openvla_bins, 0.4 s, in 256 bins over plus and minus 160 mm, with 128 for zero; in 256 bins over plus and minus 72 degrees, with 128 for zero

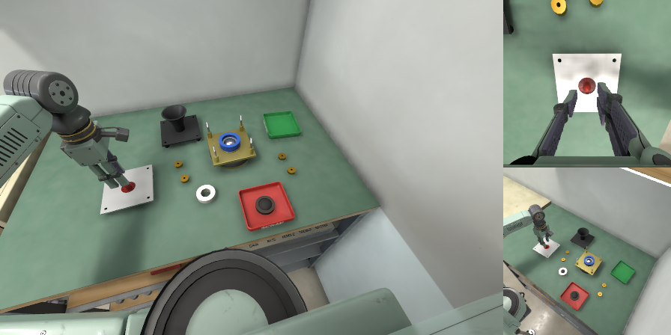R -360 20 546, 0 62 79, 31 75 -59, 33. Base. Head -15 52. Camera 519, 0 -62 -79

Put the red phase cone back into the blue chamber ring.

128 144 148 128 127 127 71 128 128 128 128 128
